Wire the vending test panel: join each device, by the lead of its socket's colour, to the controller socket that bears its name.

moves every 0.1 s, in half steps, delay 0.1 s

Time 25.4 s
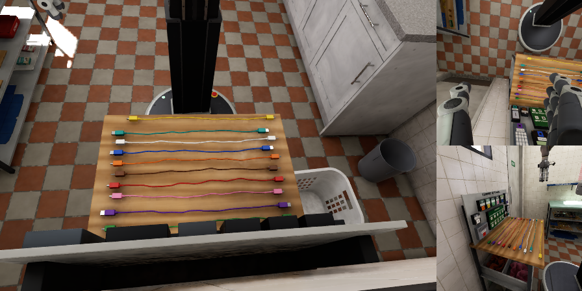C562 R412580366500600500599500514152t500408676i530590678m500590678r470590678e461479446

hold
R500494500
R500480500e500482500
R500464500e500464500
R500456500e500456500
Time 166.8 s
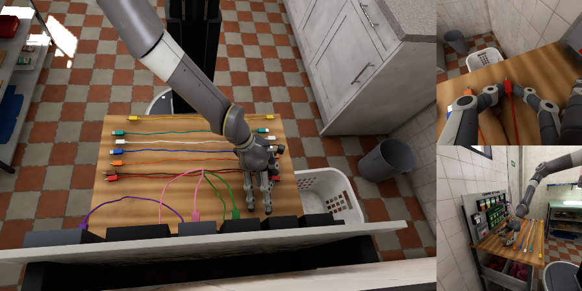C562 R568687325563573474461500408016t500478676i530625657m500517678r470624658e462564367

Rt500504499m500495498
Rt500511496i500496503m500484493r500498502
R497508494t500518492i500492506m500475487r500494505
R497502494t500519491i500492507m500475487r500490508
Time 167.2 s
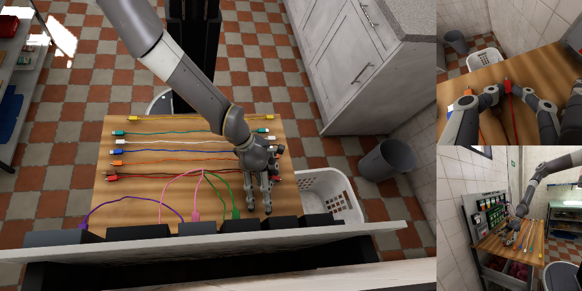C562 R568687325563573474461500408012t500479676i530624658m500514677r470623658e462564367

R497492496t500520491i500492506m500475488
R498476502504504497500i500492506
R499460510504510497500t500519492i500492506r500492506
R494448519502518498500t500517493i500492505m500478490r500492505
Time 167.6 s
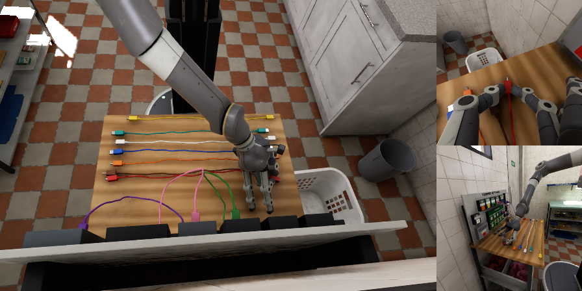C562 R567685324562573473460500409009t500480675i530613666m500513676r470615665e461562367

R491444525502524498500t500514494i500492505m500482492r500492505
R490446532500532498500t500513495m500484494r500492505
R489448538500536500500t500515494i500494503m500482492r500492505
R485448540500536500500t500516494i500495503m500479491r500492504
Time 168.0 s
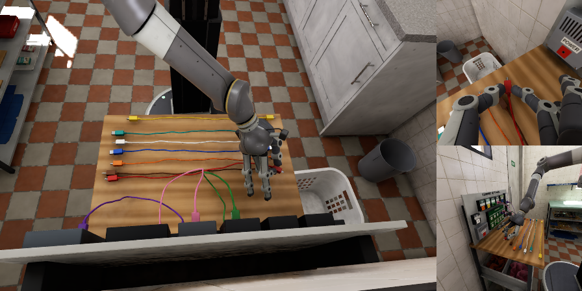C562 R566673329557573462443502418010t500480675i530605672m500514677r470607670e456554370

R483448539500536500500t500518493i500495502m500476489
R480448533500536500500t500519492i500496502m500474488
R480446529500536500500r500496502
R477444521500536500500i500496501r500496502
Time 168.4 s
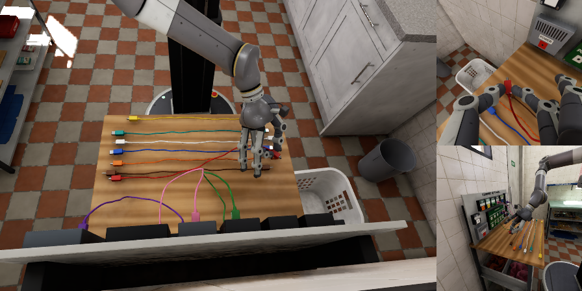C562 R561661338545573448423502437010t500481675i530599675m500514677r470599675e451552372

R474446514500536500500
R472450506500538500500e496506503
R471454498500538500500
R470460486500536502500
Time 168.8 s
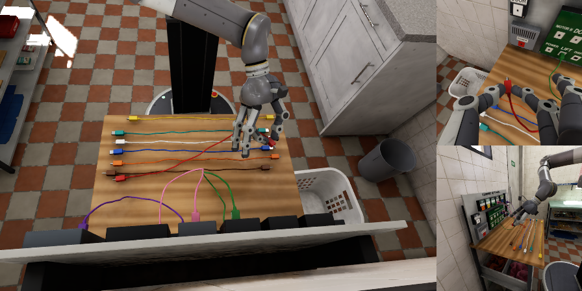C562 R555649341529573438408503461010t500481675i530595676m500514677r470595676e449551374

R470468474498536502500e515498490
R470484458498532500500e515502492
R470500439500528500500e511506494
R474518425500524502500e509516493
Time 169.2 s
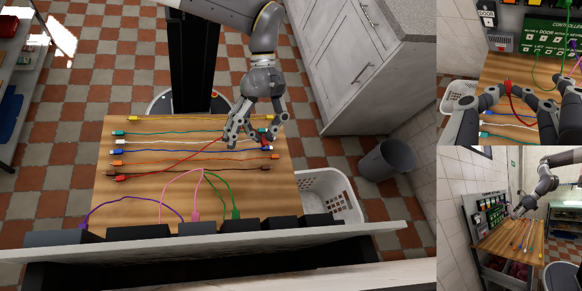C562 R548642335511573433401502486009t500481675i530595676m500514677r470595676e451550373

R479532418500518500500t500514495i500499501m500482493r500499500
R483546416500514500500t500511496m500486495
R483556418498510500500t500513495m500483493
R486564421498506498500t500515494m500478490
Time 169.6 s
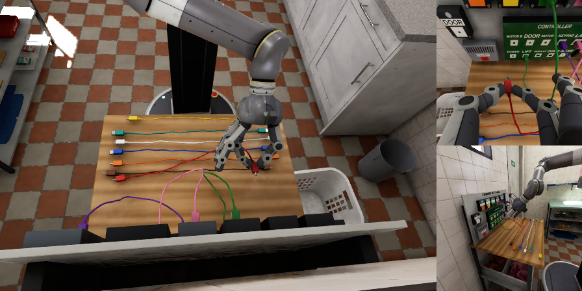C562 R542649317501573432400502501010t500480676i530594676m500514677r470594677e454554371

R488566423500504498500t500517493m500475488e510548497
R488562427t500519492i500501500m500473487e516548496
R491556435500502498500e519534493
R497544446e519528493
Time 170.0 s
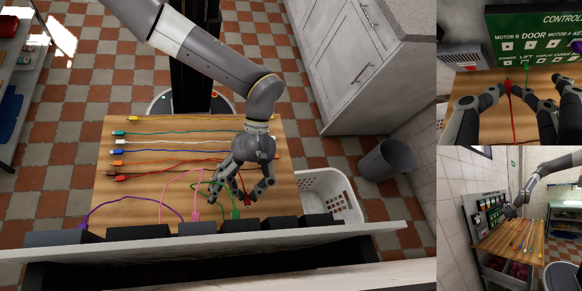C562 R539663300498573432400503505010t500480676i530594677m500513677r470594676e458563369

R500530458e514522496
R500516472e512514496
R502508486e508504497
R501504494t500517493i500499500m500477489
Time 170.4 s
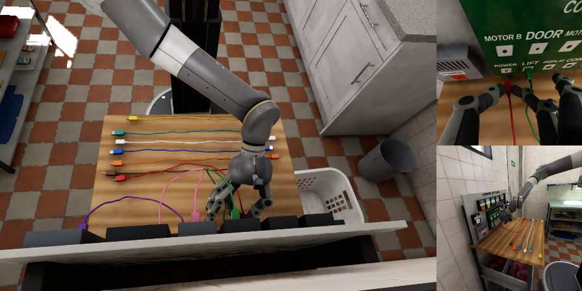C562 R539670290498573432400503506009t500480676i530595677m500513677r470594676e461568368

Rt500511496i500498500m500485494r500499500
Rt500508497i500499500m500489496
Rr500501500
Rt500509497r500501500
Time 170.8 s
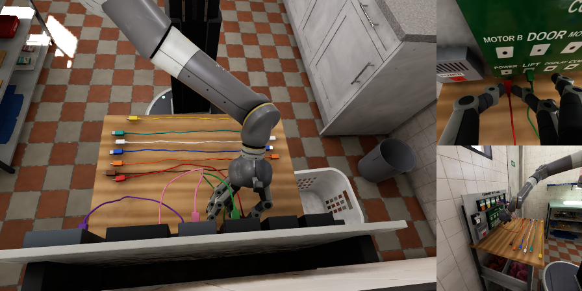C562 R539671289499573432400504506010t500480676i530593677m500514677r470593677e462568368

Ri500501500m500488495
hold
hold
R503500496500504500500
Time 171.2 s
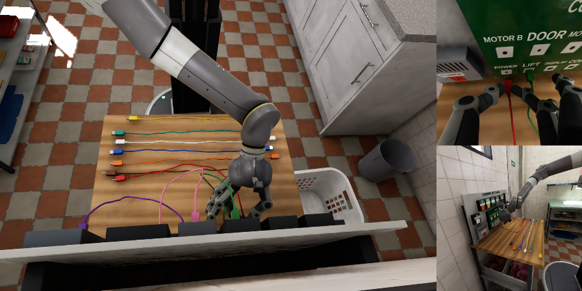C562 R539671289499573432400504506011t500480676i530594676m500514677r470594676e462568368

R505500489500508500500
R504502487
R502500488
R498498488
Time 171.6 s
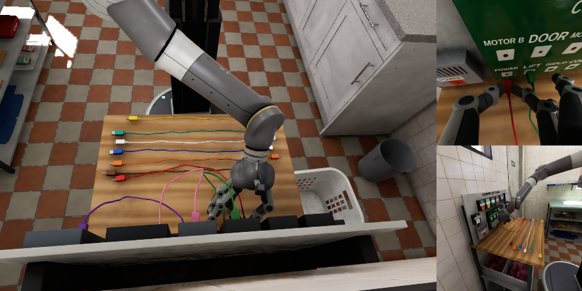C562 R540671287496573432400504509011t500480676i530595677m500514677r470594676e464569367

R500498488
R501500490
R499500490
R499500492t500511496m500485494
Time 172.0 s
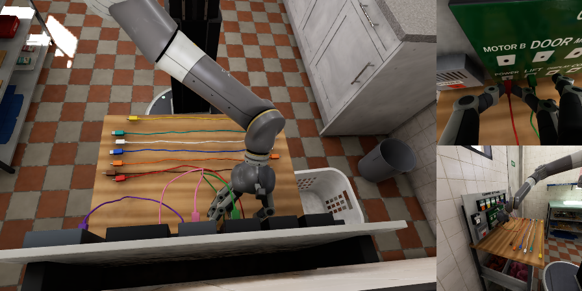C562 R540671285496573432400504509010t500480676i530595677m500514677r470594676e465568366

Rt500513495m500483493
R499500494t500515494m500480491
Rt500517493m500477489
Rt500519492m500473487
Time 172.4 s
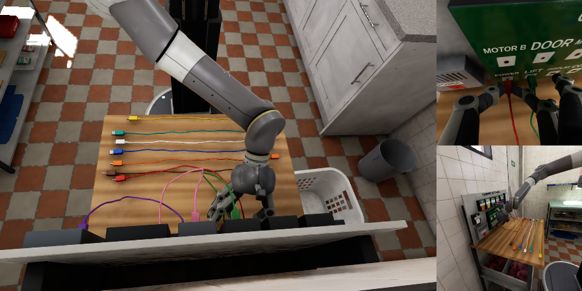C562 R540671285496573432400504509010t500480676i530595677m500514677r470594676e466568366

R499502492
R499502490
R496502486
R496502482
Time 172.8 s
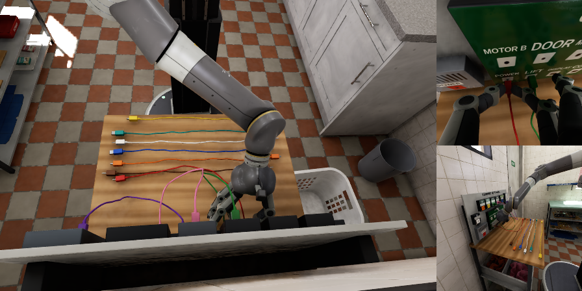C562 R540671284496573432400504509009t500481676i530595677m500514677r470594676e466568366

R495502480
R495502480
R496502486498502500500
hold
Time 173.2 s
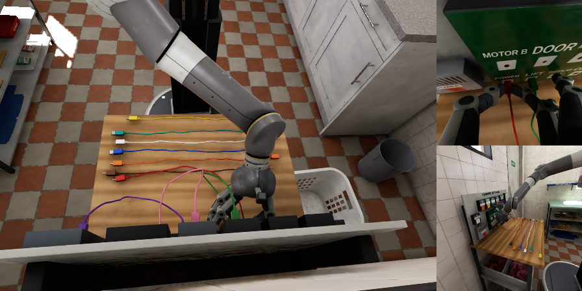C562 R540671283497573432400504509009t500481675i530595677m500514677r470594676e466568366

hold
R499500490t500514495m500479491
R501500494t500505499m500493498
R501500496t500499500m500501500
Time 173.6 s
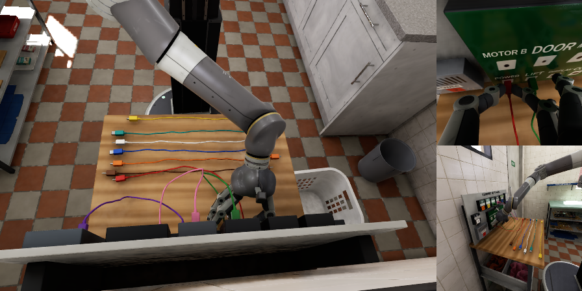C562 R540671283496573432401504509010t500481675i530595677m500514677r470594676e466568366

R500498498e496506503
R501494506t500498500m500501500
R500486518t500497500m500501500
R500468534t500496500m500503500
